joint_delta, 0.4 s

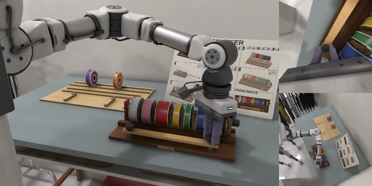R joints 4 97 100 105 86 79 114, 522 -404 56, 0 0 -100, 66 75 1, 25. Torso joints 610. Base. Camera -62 -500 383, 83 45 -33, 47 -88 -2

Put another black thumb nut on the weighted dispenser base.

R502493495497506507813515 B500500500
